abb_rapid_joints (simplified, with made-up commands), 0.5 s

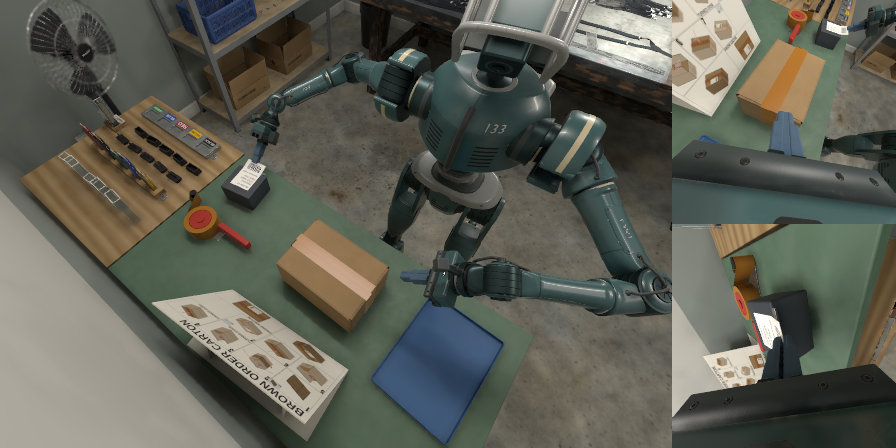R joints 125 132 -130 92 -67 43 27, 311 -606 950, 80 11 -59, -58 -9 -81, 2. L joints 68 51 -65 113 -81 55 -23, 452 66 1112, 16 -75 -64, -98 -22 1, 0. Torso joints 481. Base. Camera 775 132 1830, -40 -34 -85, -60 80 -3
T_ROB_R: MoveAbsJ [125.5,132.0,-129.8,92.1,-66.9,42.8,27.3], v10, fine, tool0;
T_ROB_R: g_MoveTo 2.3;
T_ROB_L: MoveAbsJ [67.6,51.5,-64.7,113.4,-81.3,55.3,-23.4], v10, fine, tool0;
T_ROB_L: g_MoveTo 0.0;
Set_torso [481.5];
Set_base [0.0,0.0,0.0];

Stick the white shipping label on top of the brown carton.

T_ROB_R: MoveAbsJ [123.2,132.5,-127.1,93.5,-66.7,43.8,28.2], v30, fine, tool0;
T_ROB_R: g_MoveTo 0.0;
T_ROB_L: MoveAbsJ [66.3,45.8,-68.2,113.0,-89.0,52.0,-18.2], v100, fine, tool0;
Set_base [0.0,0.3,0.0];
